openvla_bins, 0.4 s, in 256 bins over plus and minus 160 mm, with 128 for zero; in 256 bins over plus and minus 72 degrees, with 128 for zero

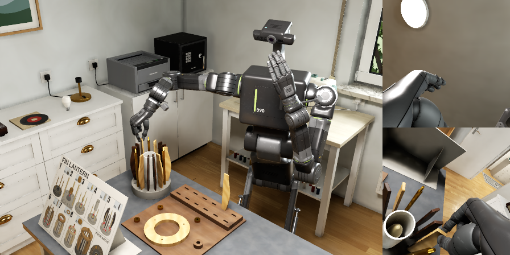R -229 49 1754, -1 90 44, -87 21 -44, 0, tips 16 38 124, 16 54 126, 6 45 63, -10 43 56, -22 42 51. L 329 -245 1477, -34 -81 47, 22 42 88, 96, tips 15 12 123, 21 -106 124, 4 -106 125, -13 -107 122, -28 -104 102. Base. Camera 1885, 0 -90 -44

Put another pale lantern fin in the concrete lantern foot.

129 130 129 128 128 128 0 128 128 128 128 128 128 128 128 128 128 128 128 128 128 128 128 128 128 128 128 128 255 128 128 128 128 128 128 128 128 128 128 128 128 128 128 128 128 128 128
